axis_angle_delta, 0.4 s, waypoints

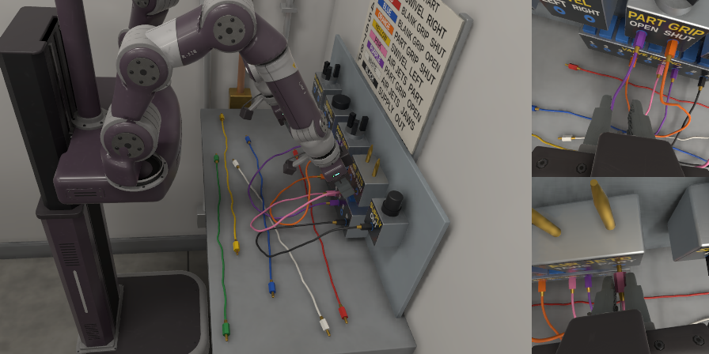R 536 -200 182, 55 4 -83, 7 -100 0, 15. L 441 -9 220, 47 14 -87, 12 -99 -9, 24. Base. Camera 175 -955 888, 16 74 -65, 99 -13 9

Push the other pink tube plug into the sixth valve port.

right position: 1.2 0.0 0.2; rotation: 0.10 -0.94 -0.31 0.3; gripper: 0.0
left position: 0.0 0.0 0.0; rotation: -0.49 0.86 0.15 0.1
base: 0.0 0.0 0.0
